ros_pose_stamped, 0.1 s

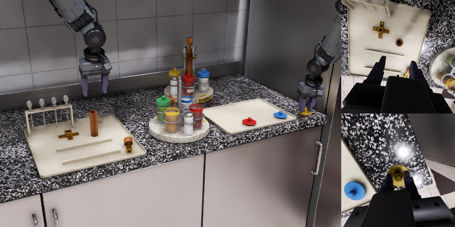R 119 -502 866, 20 -5 -98, -26 -97 0, 30. L 252 375 1041, 21 0 -98, 0 -100 0, 59. Base. Camera -1056 720 1522, 83 -41 -39, -44 -90 1
right_pose: {position: {x: 0.1194, y: -0.5018, z: 0.8659}, orientation: {x: 0.986, y: -0.130, z: 0.103, w: 0.012}}
right_gripper: {position: 0.0295}
left_pose: {position: {x: 0.2520, y: 0.3752, z: 1.0412}, orientation: {x: 0.995, y: -0.001, z: 0.104, w: 0.000}}
left_gripper: {position: 0.0586}
base: {forward: 0.0000, left: 0.0000, turn_left: 0.000}

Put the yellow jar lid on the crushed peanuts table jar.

right_pose: {position: {x: 0.1194, y: -0.5021, z: 0.8662}, orientation: {x: 0.986, y: -0.130, z: 0.103, w: 0.012}}
right_gripper: {position: 0.0085}
left_pose: {position: {x: 0.2520, y: 0.3750, z: 1.0412}, orientation: {x: 0.995, y: -0.001, z: 0.104, w: 0.000}}
